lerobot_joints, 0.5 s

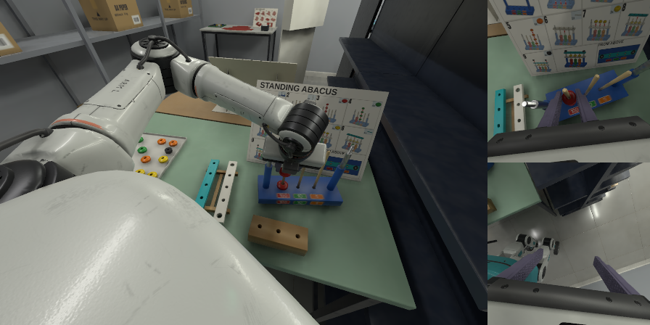R joints -15 99 58 129 -53 115 -127, 250 -340 287, 0 0 -100, 0 -100 0, 128. L joints 101 46 -105 124 -115 91 111, 475 236 111, 43 26 -87, 53 -85 0, 34. Torso joints 340. Base. Head 46 44. Camera 127 59 493, 50 52 -69, 72 -70 0
{"right_j1.pos": -15.2, "right_j2.pos": 99.5, "right_j3.pos": 58.1, "right_j4.pos": 128.7, "right_j5.pos": -53.1, "right_j6.pos": 115.0, "right_j7.pos": -126.7, "right_grip.pos": 100, "left_j1.pos": 101.1, "left_j2.pos": 46.0, "left_j3.pos": -104.5, "left_j4.pos": 123.6, "left_j5.pos": -115.5, "left_j6.pos": 90.5, "left_j7.pos": 110.5, "left_grip.pos": 27, "t1.pos": 340.4, "forward.pos": 0.0, "left.pos": 0.0, "turn_left.pos": 0.0, "pan.pos": 45.9, "tilt.pos": 44.0}

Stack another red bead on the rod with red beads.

{"right_j1.pos": -15.2, "right_j2.pos": 99.5, "right_j3.pos": 58.2, "right_j4.pos": 128.6, "right_j5.pos": -53.1, "right_j6.pos": 115.1, "right_j7.pos": -126.7, "right_grip.pos": 100, "left_j1.pos": 97.1, "left_j2.pos": 45.0, "left_j3.pos": -108.8, "left_j4.pos": 122.8, "left_j5.pos": -121.5, "left_j6.pos": 86.9, "left_j7.pos": 113.7, "left_grip.pos": 38, "t1.pos": 339.8, "forward.pos": -0.2, "left.pos": 0.0, "turn_left.pos": 0.0, "pan.pos": 45.8, "tilt.pos": 44.0}
